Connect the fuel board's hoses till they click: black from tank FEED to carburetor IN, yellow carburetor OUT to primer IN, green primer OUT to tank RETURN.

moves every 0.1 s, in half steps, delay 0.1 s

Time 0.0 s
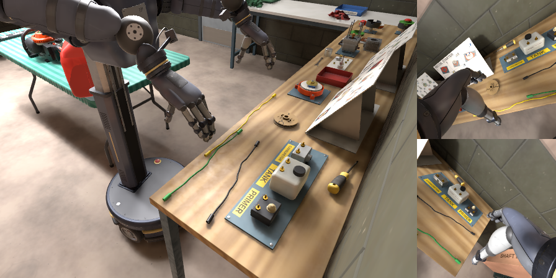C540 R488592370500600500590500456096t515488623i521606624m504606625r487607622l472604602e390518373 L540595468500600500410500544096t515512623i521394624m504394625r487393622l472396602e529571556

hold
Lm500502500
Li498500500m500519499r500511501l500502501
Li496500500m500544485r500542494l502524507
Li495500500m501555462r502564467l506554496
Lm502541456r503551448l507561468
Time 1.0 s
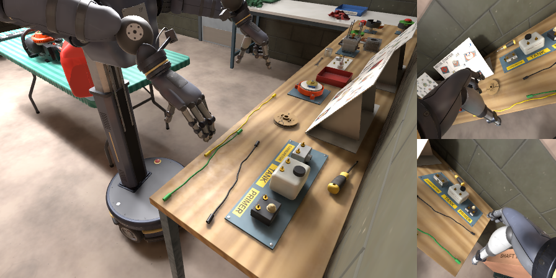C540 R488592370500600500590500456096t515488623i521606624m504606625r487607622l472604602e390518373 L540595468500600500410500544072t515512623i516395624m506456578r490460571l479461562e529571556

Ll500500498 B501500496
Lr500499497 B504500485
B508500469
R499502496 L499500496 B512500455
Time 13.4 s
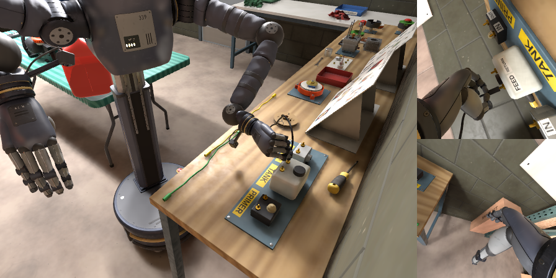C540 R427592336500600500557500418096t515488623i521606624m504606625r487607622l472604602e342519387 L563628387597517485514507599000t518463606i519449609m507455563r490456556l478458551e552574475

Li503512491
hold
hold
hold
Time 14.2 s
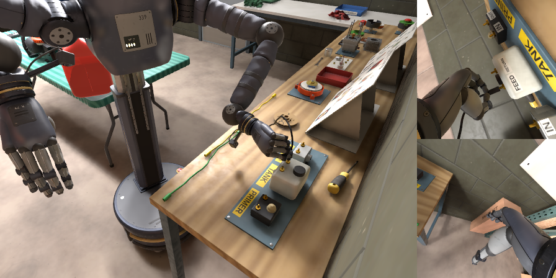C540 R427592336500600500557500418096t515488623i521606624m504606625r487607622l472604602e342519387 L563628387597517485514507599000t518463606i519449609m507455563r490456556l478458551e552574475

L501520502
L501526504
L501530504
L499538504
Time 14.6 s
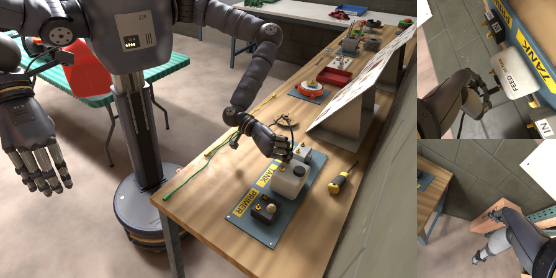C540 R426592336500600500557500418096t515488623i521606624m504606625r487607622l472604602e342519387 L563630388598516485514508599000t517462606i519448609m507455563r490456556l478458551e552575475

L499544506
L499548506
L500540506
L500534506
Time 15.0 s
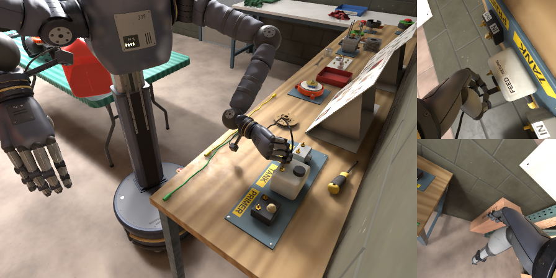C540 R426592336501600500557500418096t515488623i521606624m504606625r487607622l472604602e342519387 L563631388598515485514509599000t516461606i519447609m507455563r490456556l478458551e551577474

L500518502e500496498
L500500500e503484497
L500494500e504488501
L500490500i503514491
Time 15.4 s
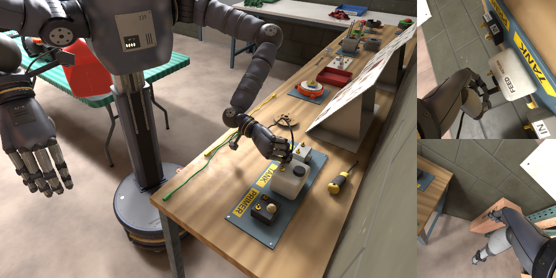C540 R427592336500600500557500418096t515488623i521606624m504606625r487607622l472604602e342519387 L563631387597518485514506599000t516462606i519448609m507455563r490456556l478458551e552575475

Lt502491495i502512492
Lt502492496i502511493
Lt502490495i502511492
Lt502489494i502512491
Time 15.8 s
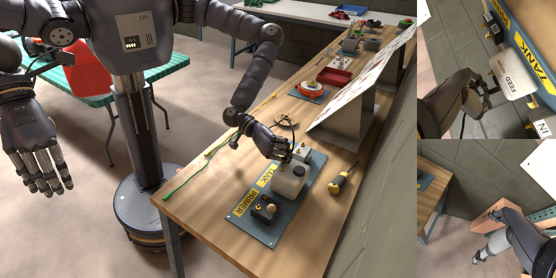C540 R427592336500600500557500418096t515488623i521606624m504606625r487607622l472604602e342519387 L563631387597517485514506599000t517462606i520449609m507455563r490456556l478458551e552574475

Li502513491
hold
hold
hold
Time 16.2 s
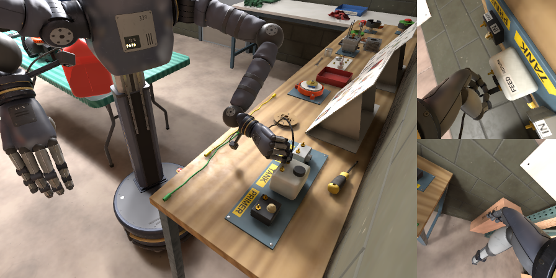C540 R427592336500600500557500418096t515488623i521606624m504606625r487607622l472604602e342519387 L563631387597517485514506599000t517462606i519449609m507455563r490456556l478458551e552574475

hold
Lt502491495i502509493m500500501r500501501
L498496501t501499498i500499496m500502503l501502503
L496496501t501508501i499488499m500501506r500504506l500501505
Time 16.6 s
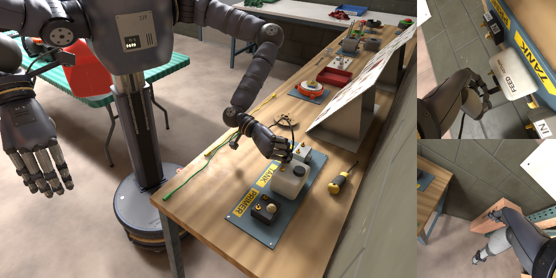C540 R427592336500600500557500418096t515488623i521606624m504606625r487607622l472604602e342519387 L563631387597517485514506599000t517462605i519448608m507456564r490457557l478459552e552575475

L487492503t501511501i498485500m500500509r500502505l501502507
L459492508t499512501i498486501m500500508r500501504
L434494514t500506500i499494500r500500502l501501503
L431492528504502501500t500501500i500498500r500500502e496502493
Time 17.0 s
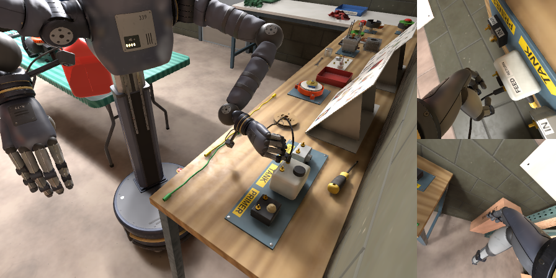C540 R427592336500600500557500418096t515488623i521606624m504606625r487607622l472604602e342519387 L555628389597517485514507599015t517474606i517433607m507457574r490460562l479461558e551575473

L440492542507504504500r500500502l500500501e504496507
L456502561514506510500r500500502e516486527
L470514575522508518500r500500502
L485522581528512522500r500500502
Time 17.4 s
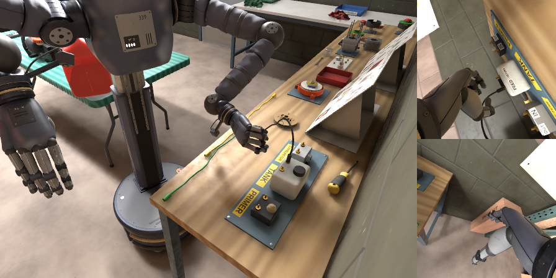C540 R427592336500600500557500418096t515488623i521606624m504606625r487607622l472604602e342518387 L545629400595526483519498598014t517473606i517433608m507457574r490460565l479461559e554572479

L498528582528514522500
L506532582528514522500e527470581
L509534585529512522500e522478592
L511536585529512522500e517484603
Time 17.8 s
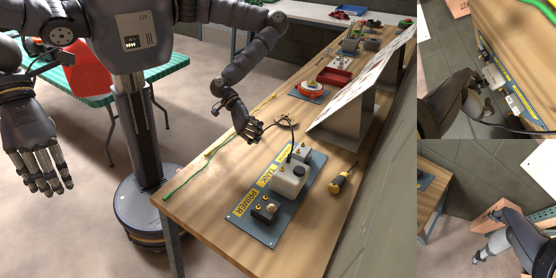C540 R427592336500600500557500418096t515488623i521606624m504606625r487607622l472604602e342519387 L545637420587546481531479593013t517473606i517433608m507457574r490460566l479461559e560567497

L511538587528514522500e507492609
L512542584526512519500e502494604
L509544579524510519500
L504540559519508515500
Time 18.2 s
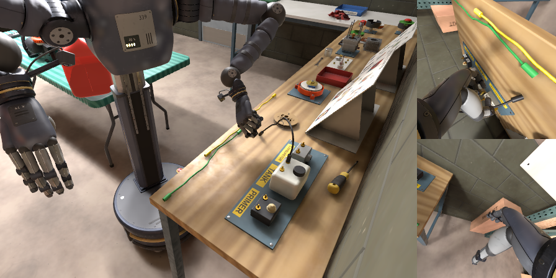C540 R427592336500600500557500418096t515488623i521606624m504606625r487607622l472604602e342519387 L547646438577561484543468585013t517473606i517433608m507457574r490460566l479461559e561566518

L498532541514506510500
L499520520
L500506506
L500500500500500502500
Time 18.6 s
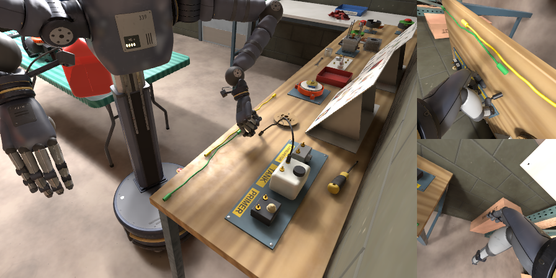C540 R427592336500600500557500418096t515488623i521606624m504606625r487607622l472604602e342519387 L547650442575564485545466582013t517473606i517433608m507457574r490460566l479461559e561565522

hold
L500500500500500500500
L504502499t500496500i500504500
L521510497506496501500t500495500i500505500
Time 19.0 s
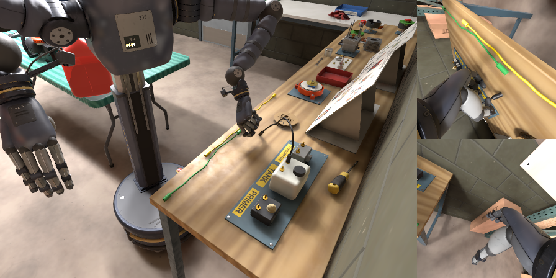C540 R427592336500600500557500418096t515488623i521606624m504606625r487607622l472604602e342519387 L547650442575564485546466582013t517473606i517433608m507457574r490460566l479461559e560565522

L538514497512490503500i500505500
L534512496510492502500i501505500
L519506497i501505500
L509502498t500499500i501505500
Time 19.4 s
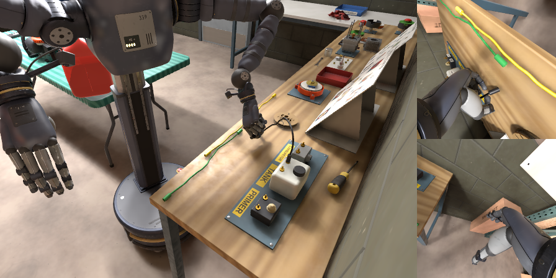C540 R427592336500600500557500418096t515488623i521606624m504606625r487607622l472604602e342519387 L553653441574566492543462582005t517468606i518440608m507457574r490460566l479461559e561564520

Lt500497500i500505500
L502502500t500496500i500505500
L502502499t500496500i500505500
L502502499t500497500i501505500
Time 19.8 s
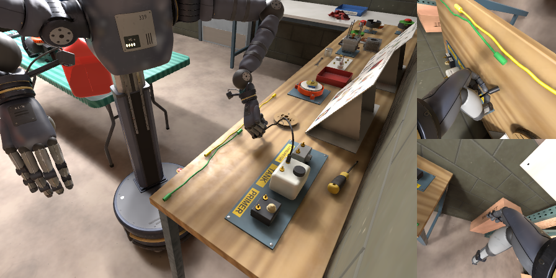C540 R427592336500600500557500418096t515488623i521606624m504606625r487607622l472604602e342519387 L554653441575566492543462582000t517465607i519446608m507457574r490460566l479461559e561564520

L502500499t500497500i500500499
L502500500t500496499i500499499
L502500500t500499498i500504498
Lt500498498i501506498m500500497r500500497l500500498
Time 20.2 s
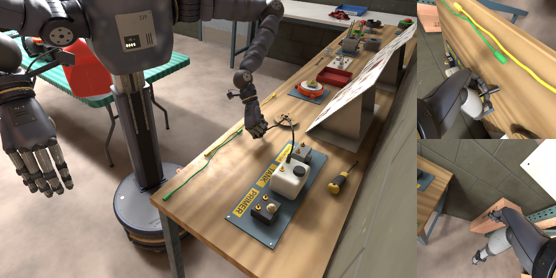C540 R427592336500600500557500418096t515488623i521606624m504606625r487607622l472604602e342519387 L554653441575566492543462582000t517463607i519445608m507457574r490460566l479461559e561564520

L500498500t500499498
L500490500m500500497l501500497
L500480500m500500497r500500497
L500466500t500497499m500500497l500500498
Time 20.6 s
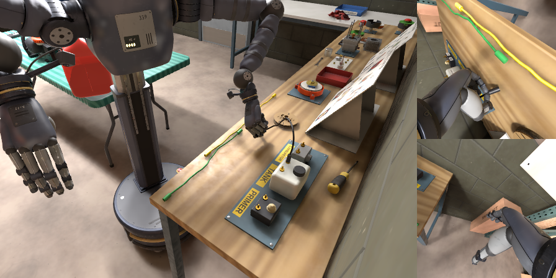C540 R427592336500600500557500418096t515488623i521606624m504606625r487607622l472604602e342519387 L554651441574566492543462582000t518464606i519448608m507457570r491460563l479461556e561563521

L500454500l500499498
L500448500m500499498r499499498
L500450500
L500468500
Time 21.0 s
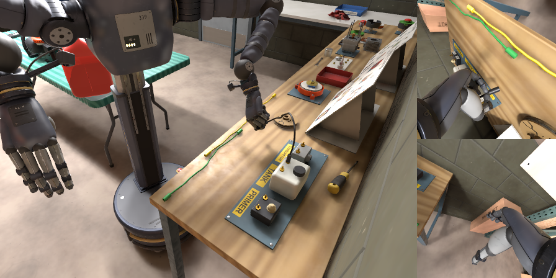C540 R427592336500600500557500418096t515488623i521606624m504606625r487607622l472604602e342519387 L554641441574566492543462582000t518464606i519448608m507456568r490459560l479460555e560559526

hold
hold
hold
L508484485494500499500t500495498i501505497m500500499r500499499l500500499
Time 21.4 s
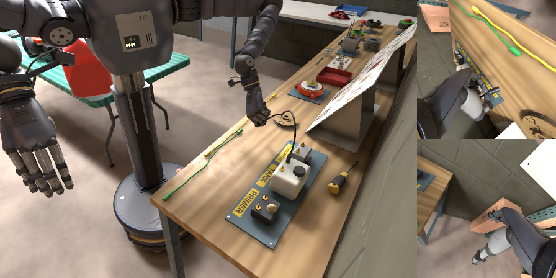C540 R427592336500600500557500418096t515488623i521606624m504606625r487607622l472604602e342519387 L554639441575566492543462582000t518464606i519448608m507456567r490459560l479460554e560559526

L518468471487502495500i501506497m500500497r500499498l500499498
L527464457478502490500t500494497
L534472449474504489500m500500497r500499498l500499498
L537478443472504489500t500493497i501506496m500499498r500499498
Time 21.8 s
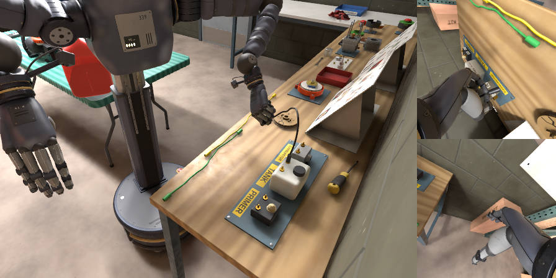C540 R427592336500600500557500418096t515488623i521606624m504606625r487607622l472604602e342519387 L560633432578560482542472586000t518464606i519448608m507456564r490458558l478458552e560559526

L538484442470504486500i501507496
L538488442469504486500t501492496l500500499
L537492443469504486500t501491496i502509495e502522476
L537498445469504486500t501490495i502510494
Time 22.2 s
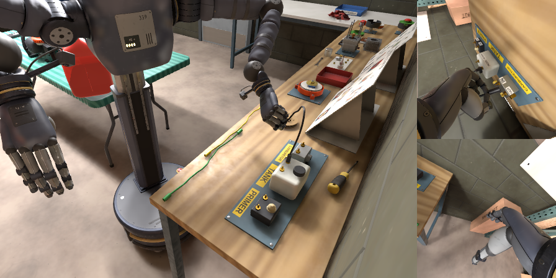C540 R427592336500600500557500418096t515488623i521606624m504606625r487607622l472604602e342518387 L568630419582547468542487590000t518464606i519449608m507455563r490457556l478458551e561563522

L534500447470506486500t501489494i502510493
L531506452472506489500t501487493i502512492
L527508457474504489500i502512492r500499499
L522510469480502491500
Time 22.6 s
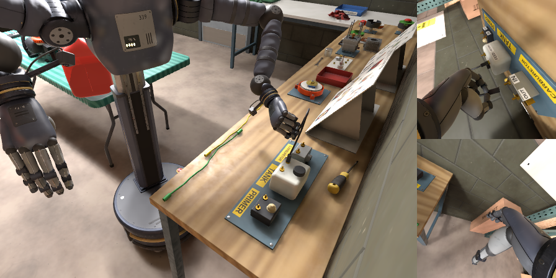C540 R427592336500600500557500418096t515488623i521606624m504606625r487607622l472604602e342518387 L575630408585532457544502590000t518463606i520449608m507455563r490457556l478458551e560571517

L514508479485502492500
L507506489491502496500
hold
hold
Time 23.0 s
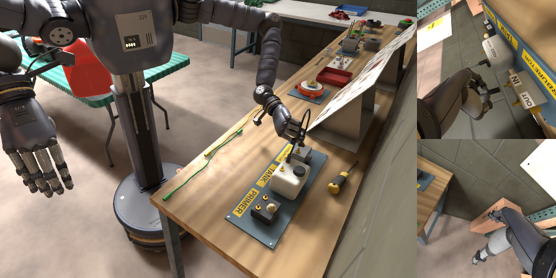C540 R427592336500600500557500418096t515488623i521606624m504606625r487607622l472604602e342518387 L577631405585526454546507589000t518463606i520449608m507455563r490457556l478458551e560575515

hold
L500502500496502507500
L502506500495504513500
L504508501494506515500
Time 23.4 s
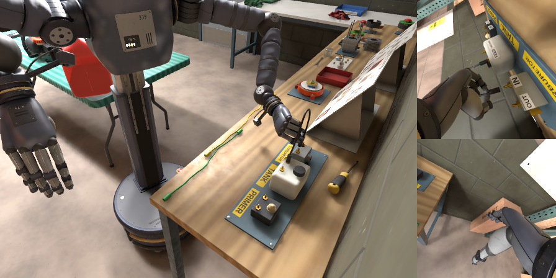C540 R427592336500600500557500418096t515488623i521606624m504606625r487607622l472604602e342518387 L577632405583529452546511588000t518463606i520449608m507455563r490457556l478458551e559575515

L504506501492504515500
L501508502495502511500
L500510500
L500512500
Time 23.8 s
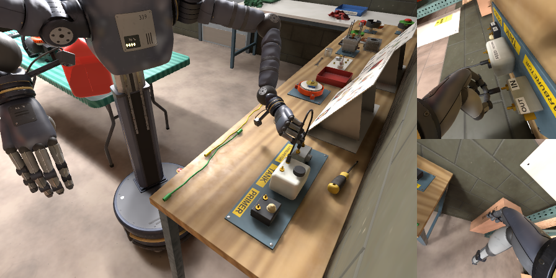C540 R427592336500600500557500418096t515488623i521606624m504606625r487607622l472604602e342518387 L578634405580533450547518586000t518463606i520449608m507455563r490457556l478458551e559576517

L500510500
L500506500
hold
hold
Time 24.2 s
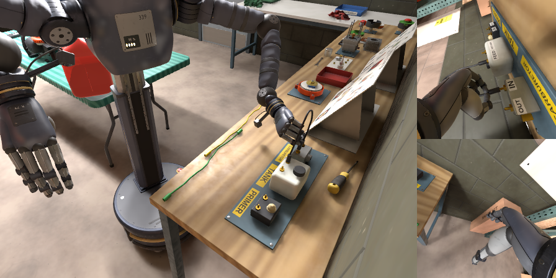C540 R427592336500600500557500418096t515488623i521606624m504606625r487607622l472604602e342518387 L578635405580533450547518586000t518463606i519449608m507455563r490457556l478458551e559577516

L495510503
L493514504
L495520505e500504494
L495526505e500504492
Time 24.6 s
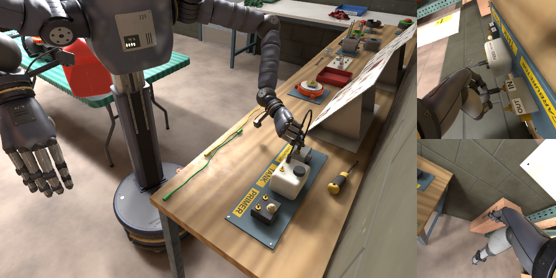C540 R427592336500600500557500418096t515488623i521606624m504606625r487607622l472604602e342518386 L577636405580532450547518586000t518463606i519449608m507455563r490457556l478458551e559577516

L497532505
L496540507
L494546509
L496544507
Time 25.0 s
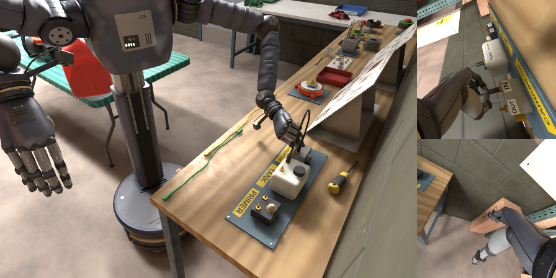C540 R426592336500600500557500418096t515488623i521606624m504606625r487607622l472604602e342518387 L577637405581531449547519586000t517462607i519448609m507455563r490457556l478458551e559579515

Li503513491
L496538507505502503500
L495520503
L496500499
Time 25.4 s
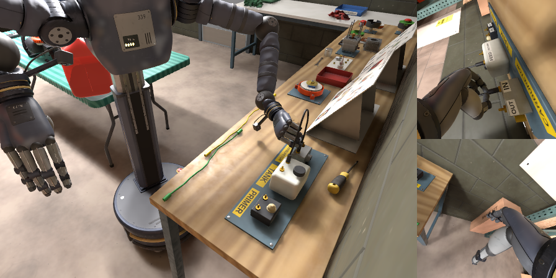C540 R426592336500600500557500418096t515488623i521606624m504606625r487607622l472604602e342519387 L577638405580531449547519586000t517462607i519447609m507455563r490457556l478458551e559579515

L497494497
L498492500
hold
L500494500t502490495i503511493
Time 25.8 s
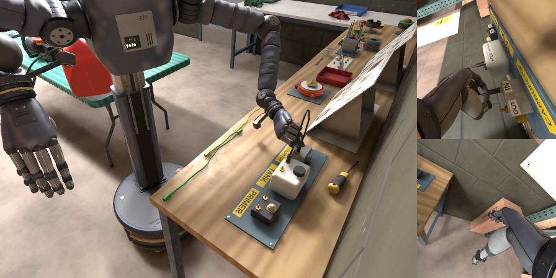C540 R427592336500600500557500418096t515488623i521606624m504606625r487607622l472604602e342519387 L577637405580533449547518586000t517462606i519448608m507455563r490457556l478458551e559578516

L500494500t502489494i503512492
Lt502488493i503513491
hold
L500496500t502492495i502507494m500500502r500501502l501500501
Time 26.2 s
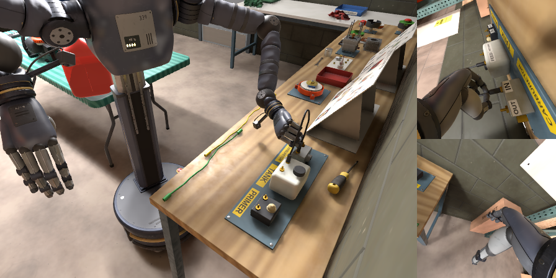C540 R427592336500600500557500418096t515488623i521606624m504606625r487607622l472604602e342518387 L577637405580533449547518586000t517462606i519449608m507455563r490457556l478458551e559578516

Lt501500499i500497498m500501503r500502505l501501503
L495494503t501506500i499490499m499501509r500504507l501503506
L488492507t500507501i498489500r500502507l501502507
L465492522t499506500i498491501m500499504l500501505
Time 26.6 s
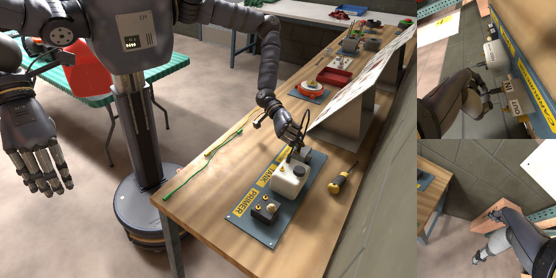C540 R427592336500600500557500418096t515488623i521606624m504606625r487607622l472604602e342518387 L576636406580532449547518586004t518467606i518440607m506456571r490460563l479461557e559577516

L444494535t499503500i499497500m500500502r500499503
L433490536500498502500t500501500m500500502r500500502l500500501e500490523
L432486532499496506500t500499500i500501500
L435488527498494516500
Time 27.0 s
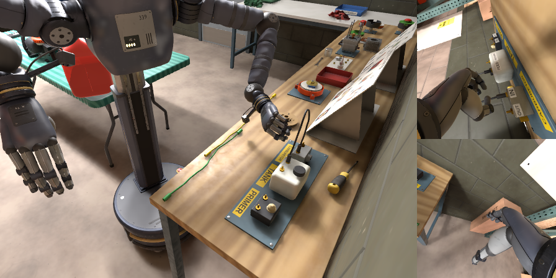C540 R427592336500600500557500418096t515488623i521606624m504606625r487607622l472604602e342518387 L563633413580534450546519587008t517469606i518437608m506456573r490460566l479461559e559576521

L442496524495488526500m500500501
L449500520494486531500
L454504517494484533500
L459506514494484533500
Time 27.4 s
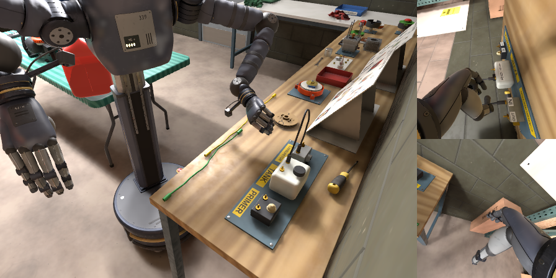C540 R427592336500600500557500418096t515488623i521606624m504606625r487607622l472604602e342518387 L552633418575549456532531590007t517469606i518437608m506456574r490460566l479461559e558577522

L462508511492484533500
L464510511492484533500e499510489
L465510509492484533500
L465510508494484533500
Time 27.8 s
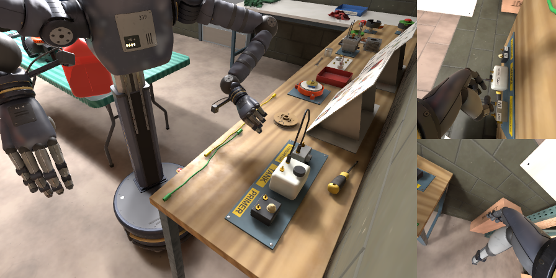C540 R427592336500600500557500418096t515488623i521606624m504606625r487607622l472604602e342518387 L543636420566564461512542590007t517469606i518437608m506456574r490460566l479461559e558580521

L466512506493486535500
L466512504494486533500
L466512506494484533500
L466512504494484533500
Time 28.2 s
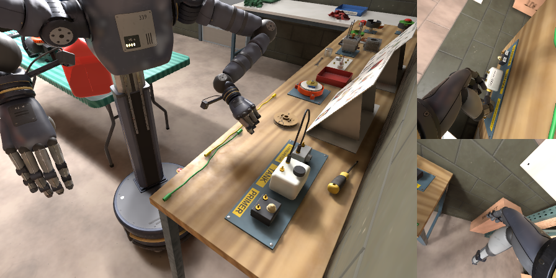C540 R427592336500600500557500418096t515488623i521606624m504606625r487607622l472604602e342518387 L535639421552577464491547588007t517469606i518437608m506456574r490460566l479461559e556584519

L466514504494484533500
L465514501492484533500
L465514501492484533500e493518486
L463514501494484533500
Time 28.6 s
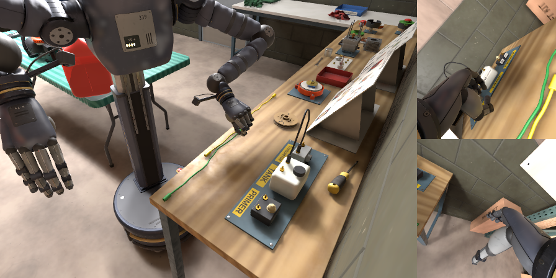C540 R427592336500600500557500418096t515488623i521606624m504606625r487607622l472604602e342518387 L527642422536586465469547583007t517469606i518437608m506456574r490460566l479461559e555588517

L463514501494486533500
L463514499494486533500
L463514499494484533500
L461514498494484533500
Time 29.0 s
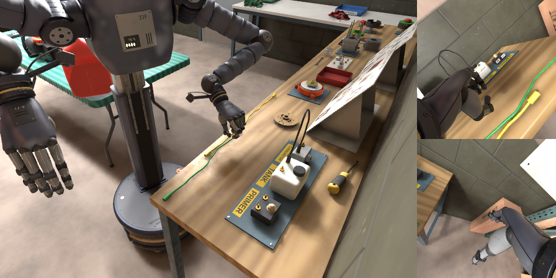C540 R427592336500600500557500418096t515488623i521606624m504606625r487607622l472604602e342518387 L519646422518592464449540576007t517469606i518437608m506456574r490460566l479461559e553593515

L460514496492484533500
L460516496492484533500e488524489
L460516496494486533500
L461516498494486531500
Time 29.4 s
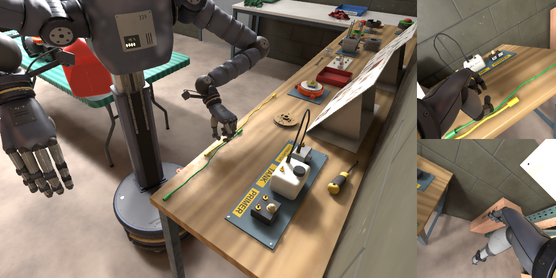C540 R427592336500600500557500418096t515488623i521606624m504606625r487607622l472604602e342518387 L508649421497591459430527566007t517469606i518437608m506456574r490460566l479461559e550598513

L464516497494486530500
L471516499496490524500
L478512498496492517500
L487506501
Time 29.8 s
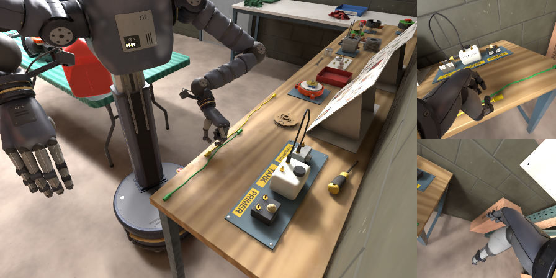C540 R427592336500600500557500418096t515488623i521606624m504606625r487607622l472604602e342518387 L502652420486589456422518560007t517469606i518437608m506456574r490460566l479461559e547603513

hold
hold
hold
L502520500501502513500
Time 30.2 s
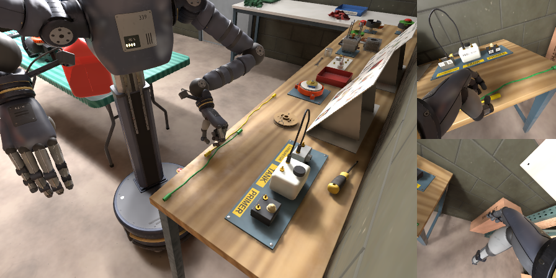C540 R427592336500600500557500418096t515488623i521606624m504606625r487607622l472604602e342518387 L502652420486588455422518560007t517469606i518437608m506456574r490460566l479461559e546604513

L502538500502502523500
L502540500e502498509
L500532500e500502498
L498518500500500502500e498504500
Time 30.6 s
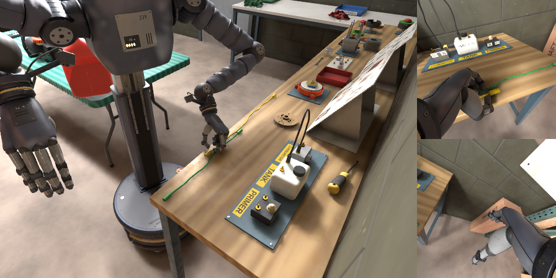C540 R427592336500600500557500418096t515488623i521606624m504606625r487607622l472604602e342519387 L502660420476587456421509560007t517469606i518437608m506456574r490460566l479461559e547603514

hold
hold
Li500500501
hold
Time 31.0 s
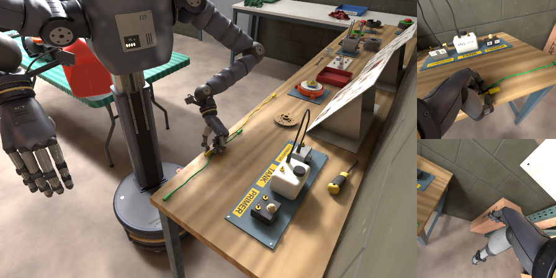C540 R427592336500600500557500418096t515488623i521606624m504606625r487607622l472604602e342519387 L502660420476586456421509560007t517469606i518437607m506456574r490460566l479461559e547603515

hold
L500506500t500496500i500503501
L500508500t500495500i500504500
L498508501i500504501
